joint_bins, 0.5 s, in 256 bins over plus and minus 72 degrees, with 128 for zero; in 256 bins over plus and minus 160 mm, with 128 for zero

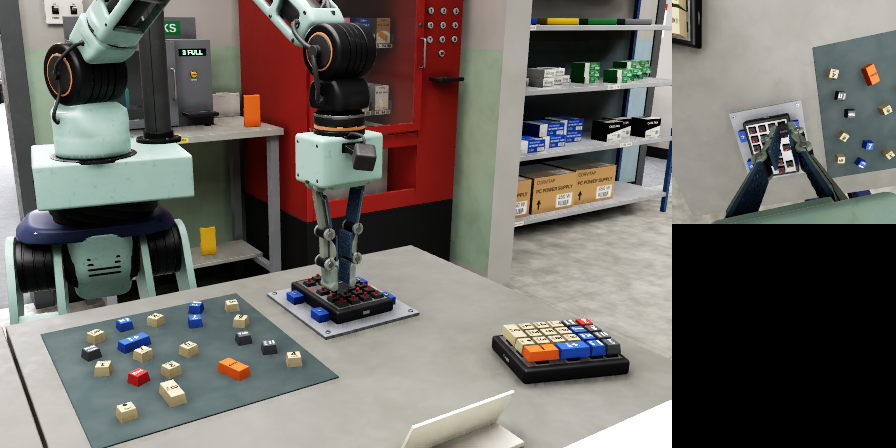R joints -30 46 -8 78 7 56 8, 567 251 70, 0 0 -100, 21 -98 0, 15. Torso joints 372. Camera 1341 -91 385, -88 38 -28, 40 92 0

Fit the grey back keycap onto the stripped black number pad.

127 129 127 126 129 129 134 19 128
